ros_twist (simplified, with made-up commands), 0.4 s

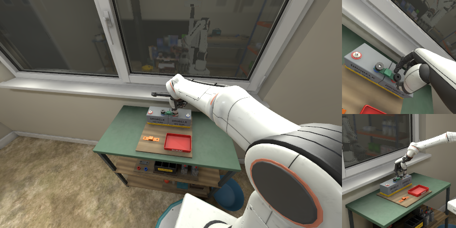R 538 400 139, 0 0 -100, 95 30 -1, 11, tips 7 44 176, 36 90 177, 9 64 113, -14 57 101, -30 55 90. Camera 16 192 644, 66 30 -69, 41 -91 0

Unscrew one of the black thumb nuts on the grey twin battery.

twist: {linear: {x: -0.001, y: 0.001, z: 0.000}, angular: {x: 0.00, y: 0.00, z: 0.00}}
gripper: {position: 0.001}
thumb: {thumb_x: 0.023, thumb_y: 0.034, thumb_z: -0.007}
index: {index_x: -0.014, index_y: -0.032, index_z: -0.007}
middle: {middle_x: 0.000, middle_y: 0.000, middle_z: 0.000}
ring: {ring_x: 0.000, ring_y: 0.000, ring_z: 0.000}
little: {little_x: 0.000, little_y: 0.000, little_z: 0.000}
